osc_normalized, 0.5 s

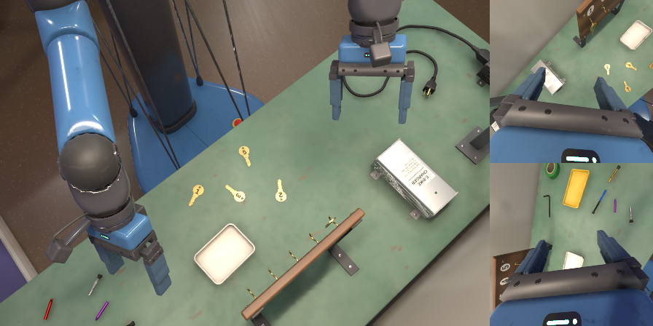R 430 -398 181, 49 -29 -82, -85 -37 -37, 94. L 516 49 263, 48 -31 -82, -80 -53 -27, 94. Camera 611 -326 876, -26 25 -93, 70 72 -1

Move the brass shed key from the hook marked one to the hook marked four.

[0.166, 0.602, -0.070, -0.570, -0.258, 0.377, -0.11, 0.036, 0.101, -0.001, 0.000, 0.000, 0.065, -1.00]
